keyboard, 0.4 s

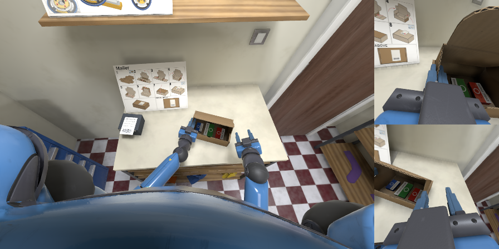R 274 629 303, 11 44 89, 91 -40 8, 45. L 39 714 429, 30 17 94, 95 3 -31, 6. Base. Head 8 60. Camera 825, 1 87 49, 100 -1 0

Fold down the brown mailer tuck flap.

R> d7 r39 w20 k13 q11 l12 z12 L> x3
